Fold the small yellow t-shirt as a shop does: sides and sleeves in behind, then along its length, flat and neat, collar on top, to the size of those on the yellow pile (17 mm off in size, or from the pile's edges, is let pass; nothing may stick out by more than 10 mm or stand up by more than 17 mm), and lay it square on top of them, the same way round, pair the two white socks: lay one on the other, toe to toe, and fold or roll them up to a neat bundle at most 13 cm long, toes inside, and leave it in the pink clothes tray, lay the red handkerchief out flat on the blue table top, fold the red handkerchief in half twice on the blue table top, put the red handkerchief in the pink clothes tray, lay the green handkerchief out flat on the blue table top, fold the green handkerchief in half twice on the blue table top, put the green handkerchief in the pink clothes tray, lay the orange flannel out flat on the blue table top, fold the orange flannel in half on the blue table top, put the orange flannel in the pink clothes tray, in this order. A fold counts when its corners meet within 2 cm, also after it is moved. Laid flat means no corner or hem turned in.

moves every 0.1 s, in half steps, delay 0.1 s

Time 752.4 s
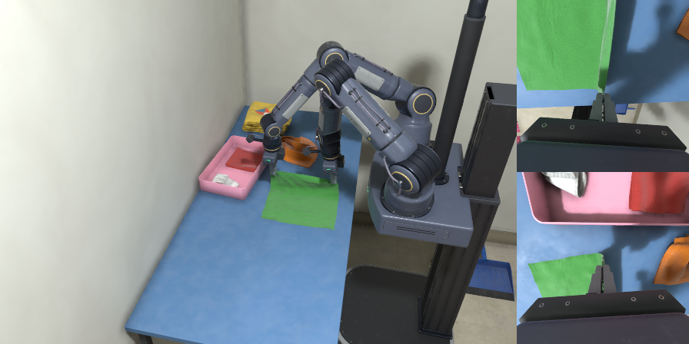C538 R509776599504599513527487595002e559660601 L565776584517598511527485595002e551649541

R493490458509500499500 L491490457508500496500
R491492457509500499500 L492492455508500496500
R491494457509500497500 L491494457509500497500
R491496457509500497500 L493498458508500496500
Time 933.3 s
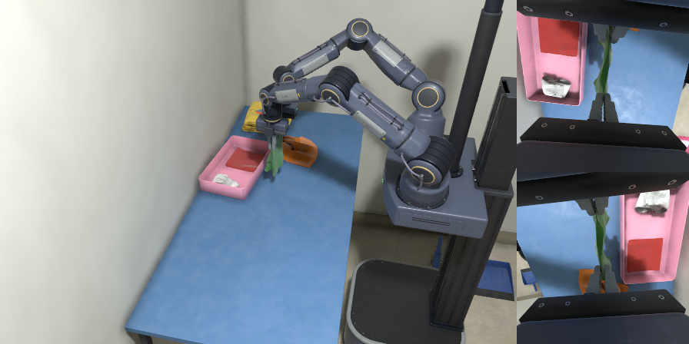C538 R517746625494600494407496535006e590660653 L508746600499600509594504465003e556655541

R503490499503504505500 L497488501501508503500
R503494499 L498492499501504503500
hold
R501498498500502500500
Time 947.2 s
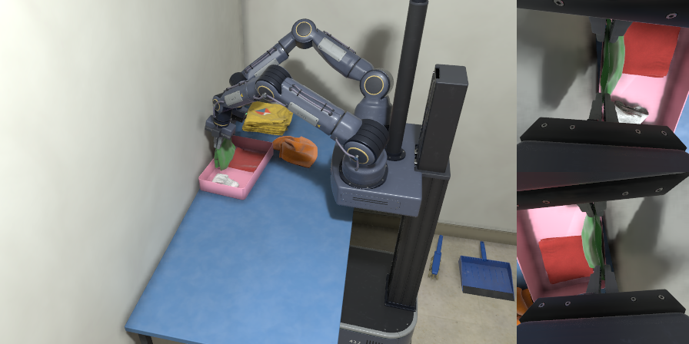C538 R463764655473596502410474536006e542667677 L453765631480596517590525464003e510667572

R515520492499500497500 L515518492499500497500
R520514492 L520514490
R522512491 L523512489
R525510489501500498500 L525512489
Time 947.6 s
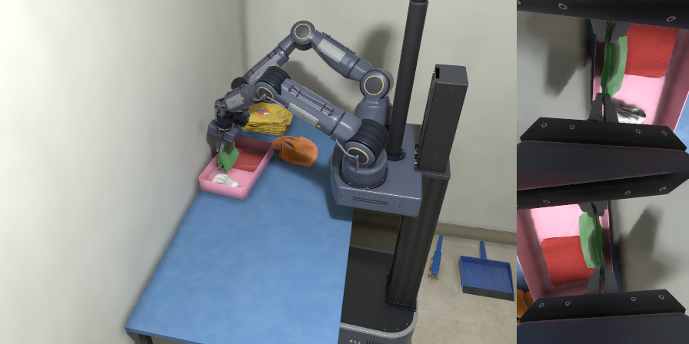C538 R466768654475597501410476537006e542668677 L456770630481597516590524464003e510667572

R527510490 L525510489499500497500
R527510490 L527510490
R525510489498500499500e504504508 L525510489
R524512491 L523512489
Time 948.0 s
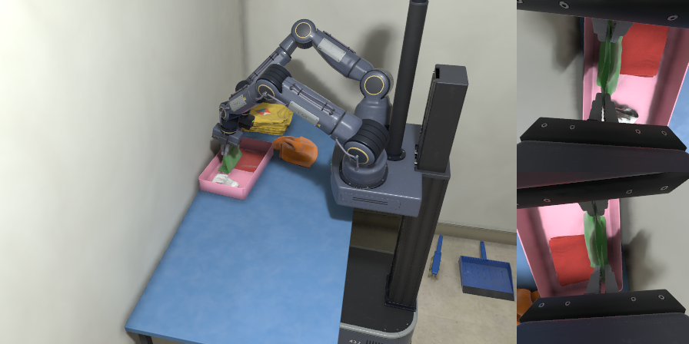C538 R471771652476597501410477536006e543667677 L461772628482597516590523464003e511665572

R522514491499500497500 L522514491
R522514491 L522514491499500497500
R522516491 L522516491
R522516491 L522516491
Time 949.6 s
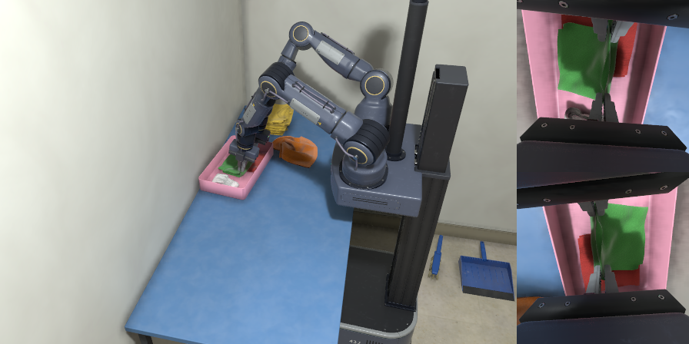C538 R487786645478598500409480537006e540668673 L477788621484598515591520464003e513666576

R513510494 L513510494
R509508497 L510506495
R505504497
hold
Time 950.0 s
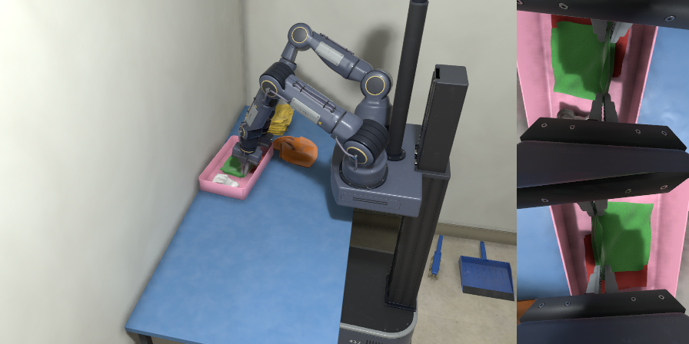C538 R489789645478598500409480537006e539668672 L480790620484598515591520464003e513666577

hold
R503494499501500503500 L500496500501500503500
R501492498503500505500 L500494500503500505500
R500490500505500510500 L500490500505500510500
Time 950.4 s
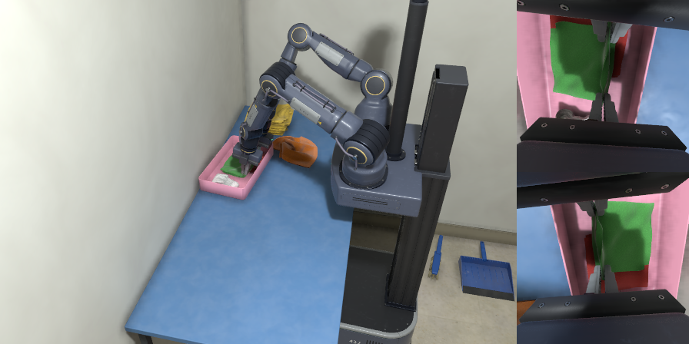C538 R489788644477597501410478537006e539667671 L479789621483597516591522464003e514666578

R497488501506500515500 L498488499506500515500
R497486501507500517500e496474463 L498488499507500517500
R500486500509500518500e497482472 L498488499506500519500
R500492500509500518500e498496493 L498492499506500519500
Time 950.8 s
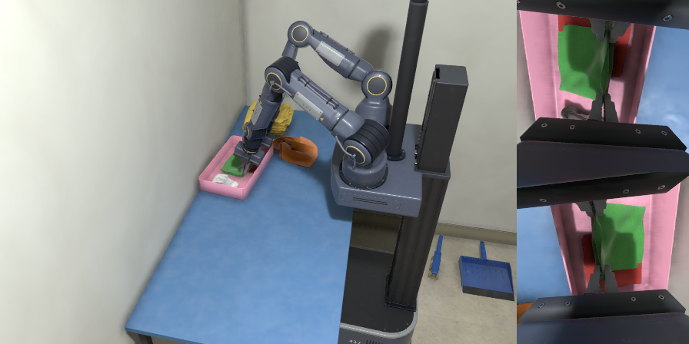C538 R488786645467594505412468535006e539662664 L479788621473594520588532465003e521662585

R499496502506500519500e501512517 L497494501506500519500
R497496501506500519500 L497496501506500519500
R496496501506500519500 L497496501506500519500
R496496501507500517500 L496496499507500517500
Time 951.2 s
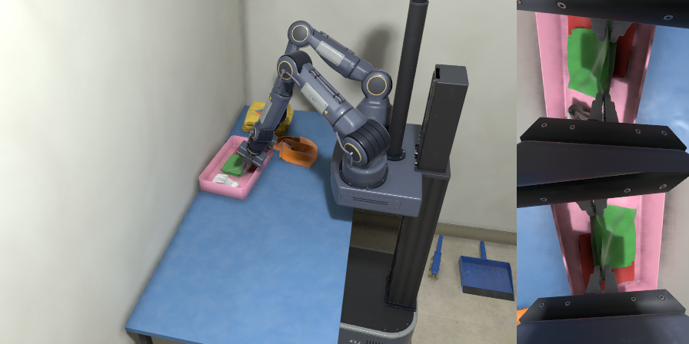C538 R488785645455589509417455533006e539665669 L478787621461589524583545467003e532663596

R496494501507500517500 L496496501507500517500
R496494499506500513500 L496496499506500515500
R498496499503500509500 L498496499503500509500
hold
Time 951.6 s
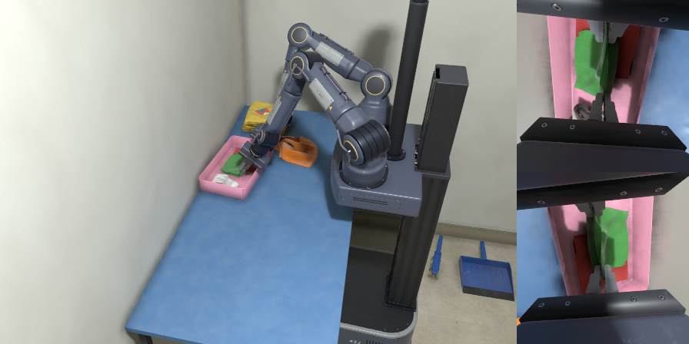C538 R487784645446583513423445531006e539669672 L477786622452583528577556469003e540667604

hold
hold
hold
R503500499501500498500 L503500499499500497500
R503502499499502496500 L503502499497502495500
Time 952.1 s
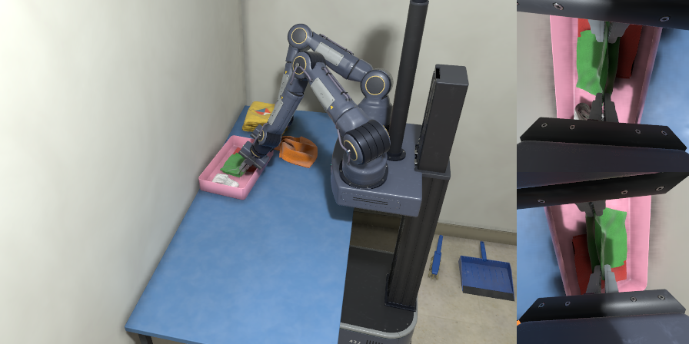C538 R487785646445583513423444531006e539669672 L477786622452583528577555469003e540667604

R505504497497502491500 L503504497496502492500
R507506498496500488500 L506506496496502488500
R508508496494500485500 L506506496496500486500
R508508496494502485500 L505506497494500485500
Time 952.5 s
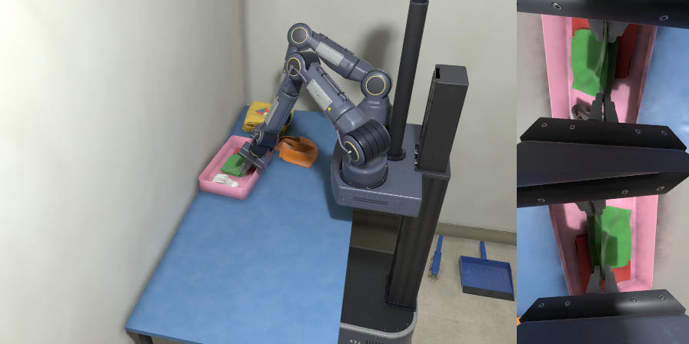C538 R488786645453587511419452533006e539667670 L478787621459587526581548467003e533664597

R508508496494502485500 L508508496494502485500
R508506496495502484500 L506506496494502485500
R510506495493502483500 L506506496495502484500
R510504495492502485500 L506504496494502485500
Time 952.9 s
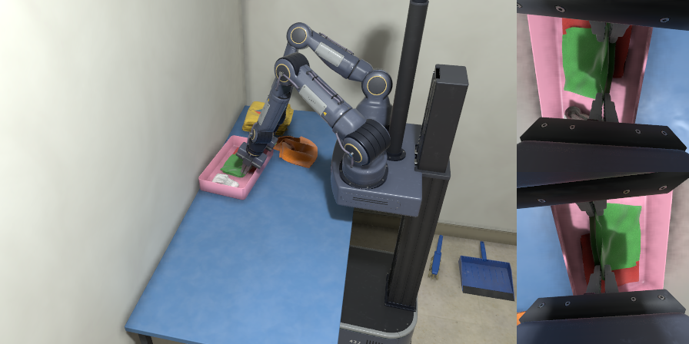C538 R489788645463593507414463537006e537663663 L479789621469593522585537464003e523664588

R509504497494500485500 L508504496492502485500
R507504498494502485500e496496482 L509504497492500485500
R508504496494502485500 L508504496494500485500
R510504495494502485500 L508504494494502485500
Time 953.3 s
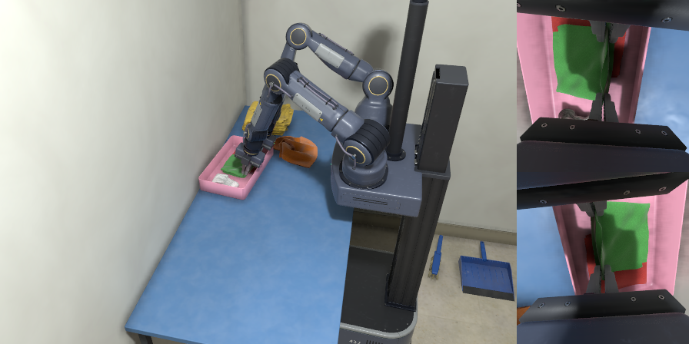C538 R490789644475597503411476539006e537663661 L480790620481597517589524461003e515665579

R514504496494502485500 L508504496494502485500
R512502496494500487500 L508504496494502487500
R509502497495500490500 L508502496495502490500
R507500498496500492500 L507500498498500493500
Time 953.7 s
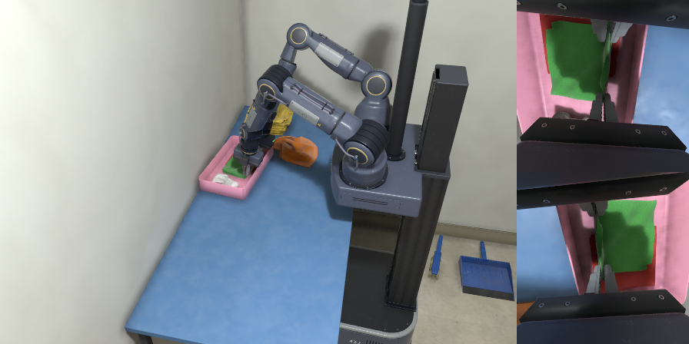C538 R492790643482598499410484540006e538667669 L481791620489598513590516459003e511668574

L505500497499500496500
R503498499
hold
hold
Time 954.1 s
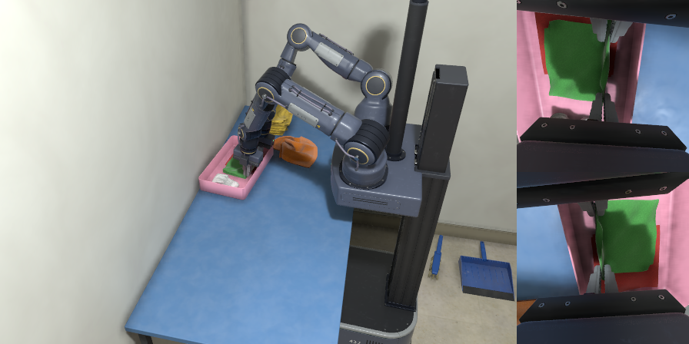C538 R492790643484599498410486540006e539668670 L482791620491599513590514459003e510669573

R503500499499500497500
R503502499 L503502499499500497500
R503504499499500497500 L503504499
R503502499499500497500 L503504499499500497500
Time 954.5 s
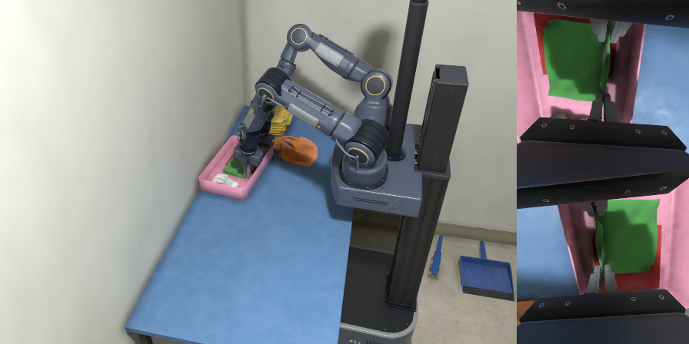C538 R493791643486599497409488541006e539669671 L482792620492599512590512459003e510670573

R503502499499500496500 L503502497497500497500
R505504497 L503502497497500495500
hold
R503502499
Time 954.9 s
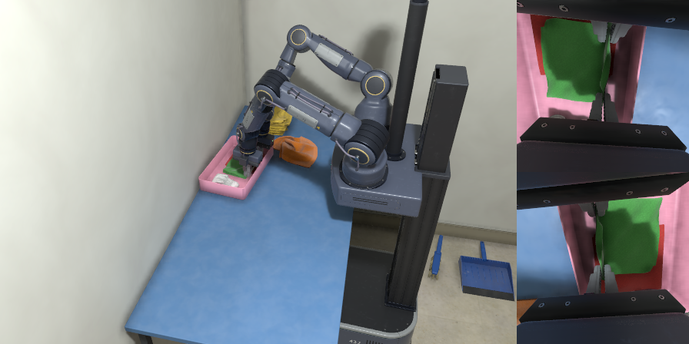C538 R493791643488599497409490541006e539670672 L482792620494599511591510459003e509671573

hold
hold
R503498499499500497508 L503500497499500497511
R503496497497500495515 L503498497497500495518
R503492499497500495500 L503494497497500495500
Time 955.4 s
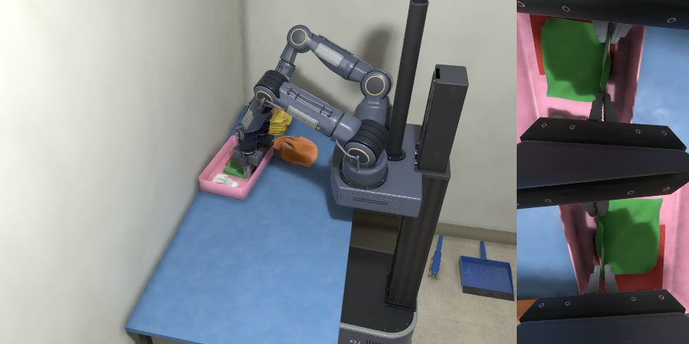C538 R493791643489599496409492541006e539670673 L482792620496599511591508459003e508671572

R503488499497500495516 L503488497497500495519
R503484499 L503482499
R503482499499500497505 L503482499
R503482499 L503482499
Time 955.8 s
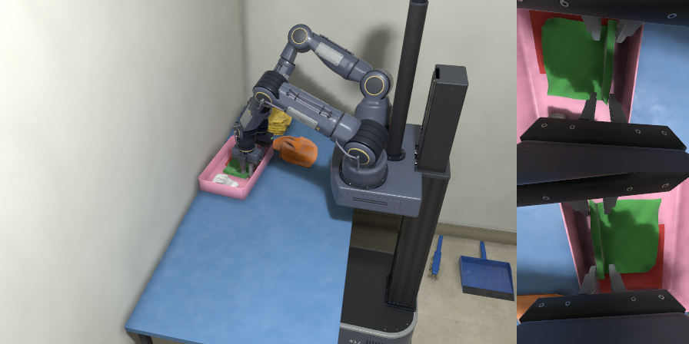C538 R493788643492600495409495541024e540670675 L483789619499600509591505459022e508670571

R501482498 L502482501
R501482498 L502482501
R501482498 L501482498500500500503
R500482500 L501482498
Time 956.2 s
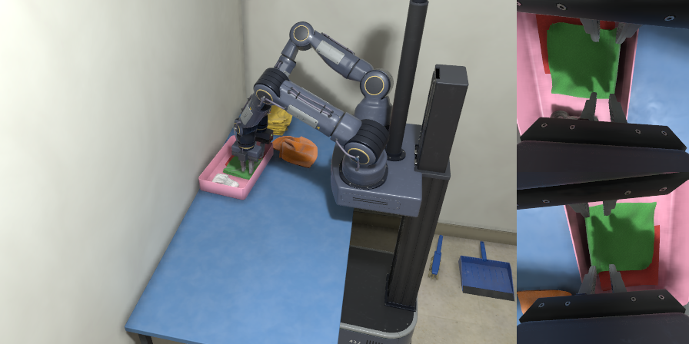C538 R493785643492600495409495541024e542668675 L483786619499600509591505459022e509667570

R500482500 L500484500500498500500
R500482500 L500484500
R501484498500500500503 L501482498
R501484498 L501482498
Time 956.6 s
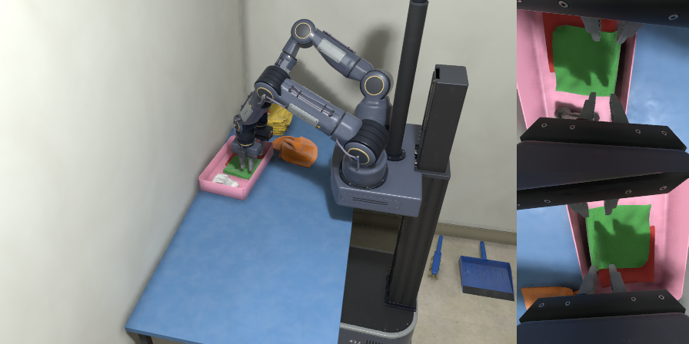C538 R493781643492600494409495541024e543666676 L482782619498600509591505460025e510665569

R500486500500498500500 L501484498
R500488500 L500488500
R500492500 L500492500
hold
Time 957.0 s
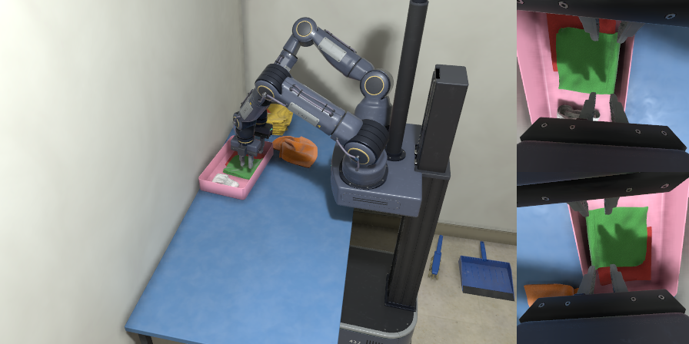C538 R493779643492600494409495540027e544664676 L482780619499600509591505460025e510664568

hold
L503498499
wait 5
R503498497
hold
hold
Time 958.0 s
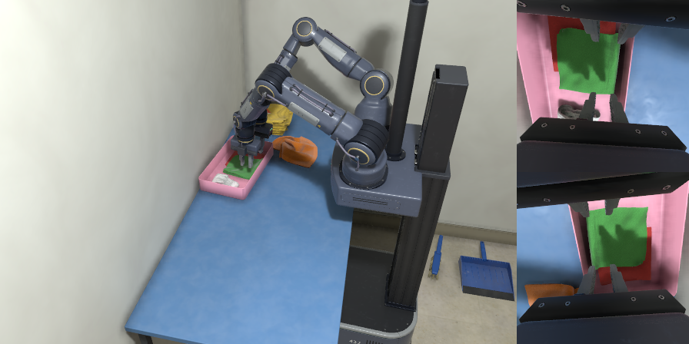C538 R493779643492600494409495540027e544664676 L482780619499600509591505460025e510664568

hold
R502484507500496500500 L504484501500500500503
R505468516501492498505 L507470504498502499506
R509454528501486498500 L512454508499504497500
R511450535501480498506 L518450510499504497507
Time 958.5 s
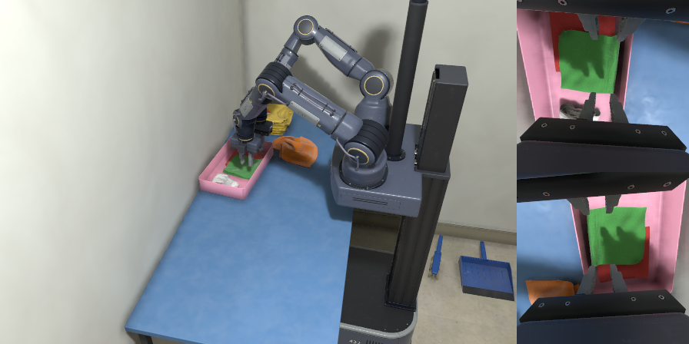C538 R493775645494600494407496536027e548662679 L483776620499600509591504459025e512660567

R512464540501474498500 L519462513498504499500
R515484543501470498500 L521482513496504499500
R515498543501470498500 L520494515498504499500
R513500542503468499500 L522496516500504500500
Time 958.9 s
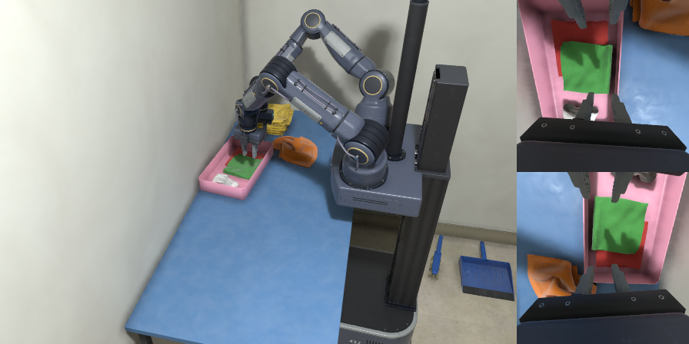C538 R496769654496600493402497518033e554661685 L487770623501600507590503456032e514657569

R514500545503468499503 L523496514500504500500
R515498543502468501500 L523498514498504499503
R515498543500468500500 L525498515
R514498541501468498500 L524496517500502500504
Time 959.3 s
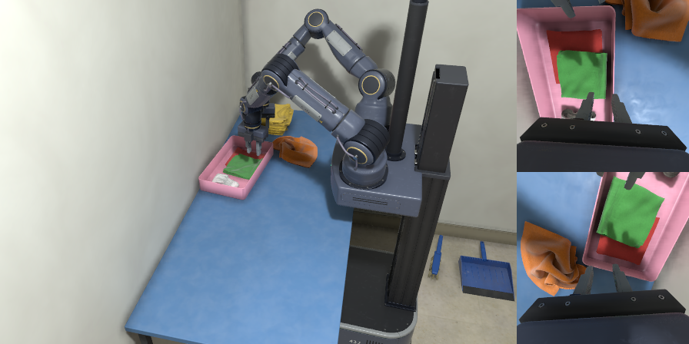C538 R499769665498600494400498491036e558662691 L492769627501600506588502453035e516657572

R514498541503468499500 L524496517501504498500
R516498541502468501500 L527498515
R516498541500468500500 L525498515498504499500
R514498541501468498503 L527498515
